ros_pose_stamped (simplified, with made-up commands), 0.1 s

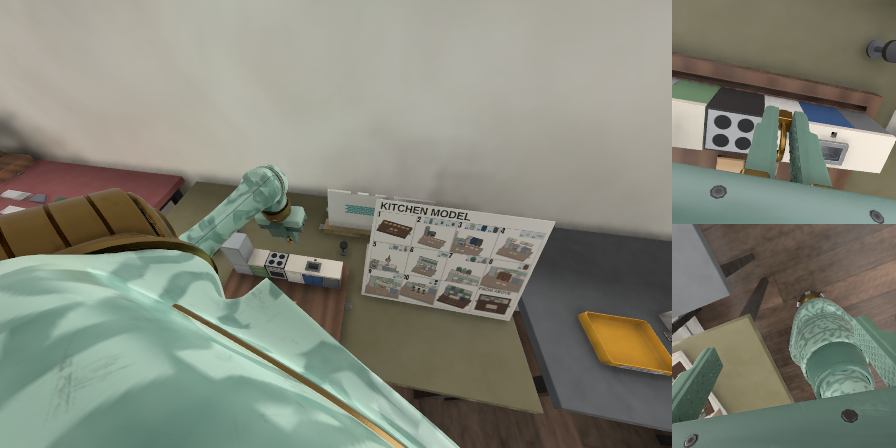R 309 -425 303, 0 0 -100, -93 -36 0, 110. L 295 380 158, 13 -2 -99, 49 -87 8, 11. Base. Head 39 50. Camera 87 49 668, 49 40 -77, 63 -77 0
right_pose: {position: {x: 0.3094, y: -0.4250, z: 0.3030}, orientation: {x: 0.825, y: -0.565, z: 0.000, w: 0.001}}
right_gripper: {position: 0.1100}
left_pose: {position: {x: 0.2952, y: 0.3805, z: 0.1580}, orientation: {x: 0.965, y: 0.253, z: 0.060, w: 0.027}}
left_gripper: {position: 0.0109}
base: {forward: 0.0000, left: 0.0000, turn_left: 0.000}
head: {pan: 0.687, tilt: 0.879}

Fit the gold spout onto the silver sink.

right_pose: {position: {x: 0.3094, y: -0.4250, z: 0.3030}, orientation: {x: 0.825, y: -0.565, z: 0.000, w: 0.000}}
left_pose: {position: {x: 0.3002, y: 0.3253, z: 0.1497}, orientation: {x: 0.965, y: 0.253, z: 0.063, w: 0.035}}
left_gripper: {position: 0.0000}
base: {forward: -0.0001, left: 0.0000, turn_left: 0.000}
